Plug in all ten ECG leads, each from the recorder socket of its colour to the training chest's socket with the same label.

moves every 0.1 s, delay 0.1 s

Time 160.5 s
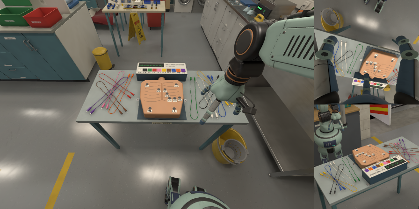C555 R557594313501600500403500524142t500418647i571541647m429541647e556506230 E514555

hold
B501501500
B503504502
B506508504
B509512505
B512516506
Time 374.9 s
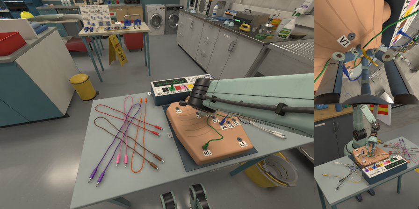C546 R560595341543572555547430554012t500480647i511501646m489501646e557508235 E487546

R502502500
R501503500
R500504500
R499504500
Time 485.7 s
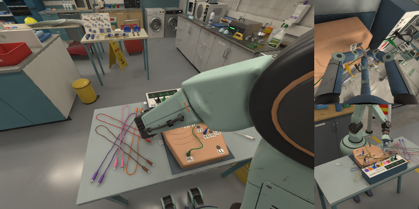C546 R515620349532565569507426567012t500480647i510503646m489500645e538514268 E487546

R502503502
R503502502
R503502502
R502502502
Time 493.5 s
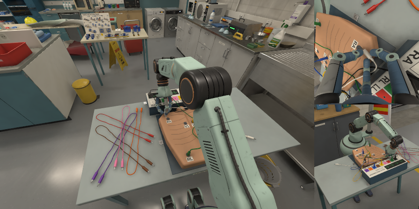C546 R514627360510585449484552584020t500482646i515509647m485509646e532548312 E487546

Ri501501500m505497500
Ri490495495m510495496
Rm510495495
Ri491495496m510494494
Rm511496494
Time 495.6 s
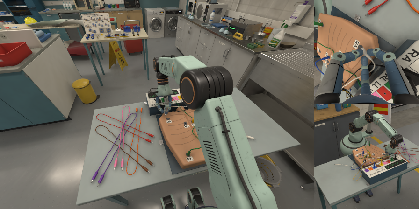C546 R514625360510585449484552584011t500482646i513502647m492499643e532548312 E487546

Ri480496489
hold
hold
hold
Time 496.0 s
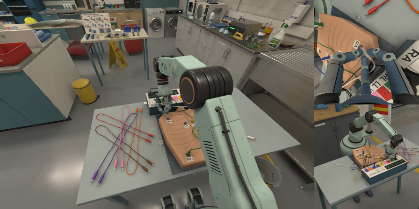C546 R514625360510585449484552584010t500482646i513503647m492499643e532548312 E487546

R500494500
R500488499502500500500
R500487499506502501500
R500488498510504502500
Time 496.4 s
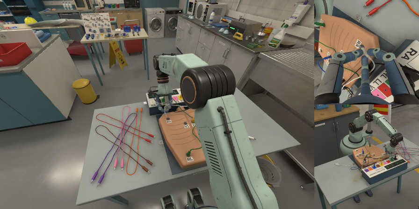C546 R514621360510587451484550585010t500482646i513503647m492499643e533546311 E487546

R500488497513505502500
R500488496515506502500
R499488496516506501500
R499488496517506501500
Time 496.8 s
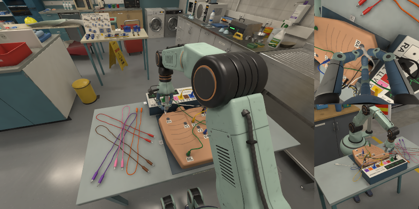C546 R514617359504595469490531594010t500482646i513503647m492499643e536534301 E487546

R498488495517507501500
R498489493517507500500
R497490492517506499500
R497490492516506499500
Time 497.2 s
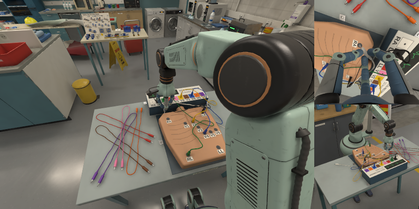C546 R513612357502600494500506600010t500482646i513503647m492499644e539522286 E487546

R497491492516507498500
R497493491516507497500
R496494489516506497500
R496495488516506497500
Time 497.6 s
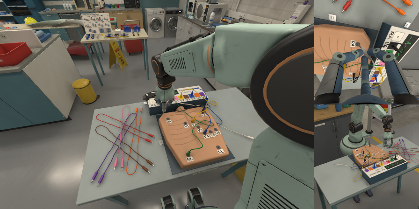C546 R512609354506598518509481598010t500482646i513503647m492499644e543515272 E487546

R495497488516506497500
R495499489516507496500
R496503490515507496500
R496505491514506496500
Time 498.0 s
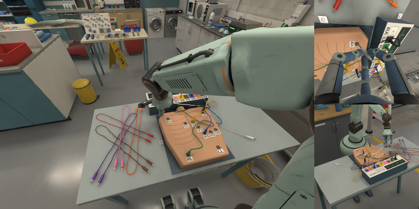C546 R510607350513590541517458589010t500482646i513503647m492499644e546511262 E487546

R497507491513506495500
R498508492514506495500
R499510494515507494500
R501510495514507494500
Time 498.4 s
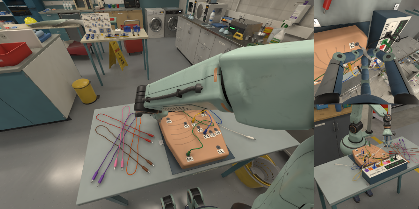C546 R509610347523579557520439577010t500482646i513503647m492499644e545511261 E487546

R502510497513506494500
R503509499512505494500
R506510502509504496500
R509512504505503498500
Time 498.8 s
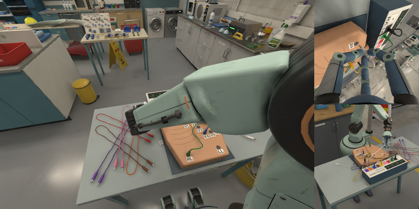C546 R510614346535565568520424562010t500482646i513503647m492499644e539513265 E487546

R511511505
R509509505
R507506503
R504503502
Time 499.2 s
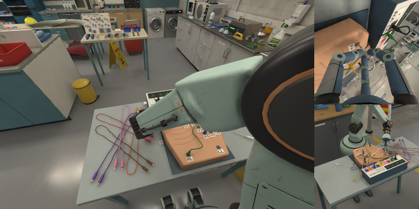C546 R514619348537562569520422559010t500482646i513503647m492499644e536515269 E487546

R502501501
hold
hold
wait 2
R500502501499500499500
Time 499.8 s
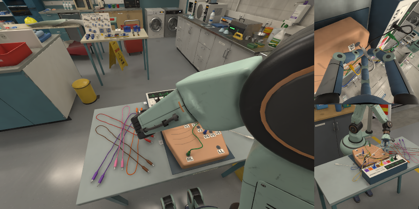C546 R515619349537562569520422559010t500482646i513503647m492499644e536515269 E487546

R501503501498500499500
R502503501498500500500
R503502501499500500500
R503502501
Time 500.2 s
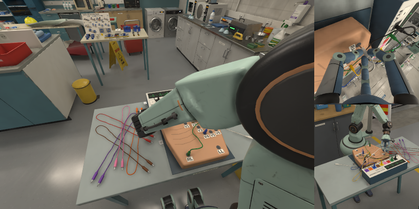C546 R516620349537564567520423561010t500482646i513503647m492499644e536515270 E487546

R503503502
R503503502
R503502502
R503502502
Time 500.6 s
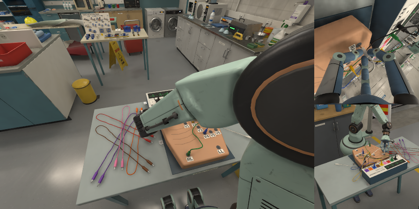C546 R517621350538564567520423561010t500482646i513503647m492499644e536515270 E487546

R502502502
R501503501
hold
R500503500
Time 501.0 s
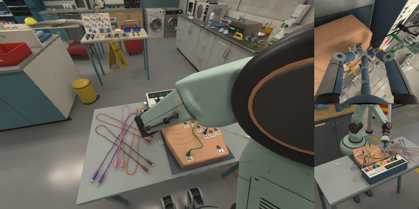C546 R518622350537564567520423561010t500482646i513504647m492499644e536516271 E487546

R500503500
R500504500
R500505500
R500506500
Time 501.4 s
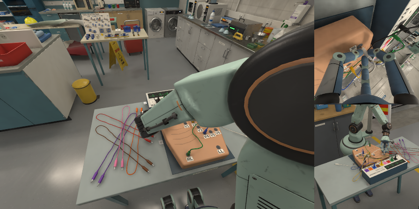C546 R517623350537564568520423561010t500482646i513504647m492499644e535516271 E487546

R500506500
R500505500
R500504500i481491489
hold
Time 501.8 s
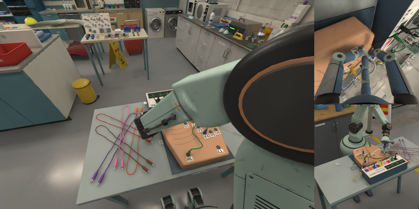C546 R517624350538563568520423561011t500482646i512506647m492500644e535516272 E487546

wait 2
R500503501499500500500i490495495m508499496
R500503501498500501500i499500500m501500500
R501502501494500503500t500498500i502501500m498501500
R502500502491500505500t500496500i503501500m497502500
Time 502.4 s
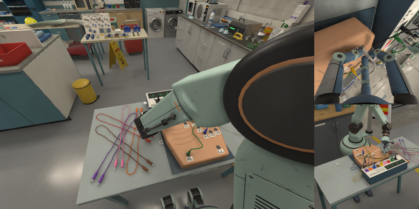C546 R517624350537564567520424562011t500482646i512507647m492499644e535516272 E487546

R502497502488501507500t500499500
R501495502486501509500t500501500
R500496502485500509500
R501496502485500509500i503502500m496504501
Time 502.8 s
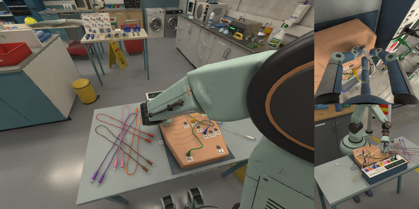C546 R518624350531578555527438573016t500480646i515508647m489501644e540514269 E487546

R501496502485501509500i502502499m495506501
R501496502485501509500m496506502
R501496502485501509500t500499500m497505502
R501496502485501509500
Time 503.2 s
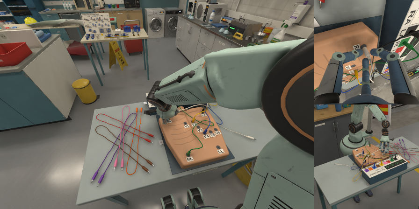C546 R518622350520591535535460585021t500481646i517510647m485506645e542514269 E487546

R501497502485501509500m499502501
R501497502485501509500
R500497502487501508500m499501500
R500497502489501507500
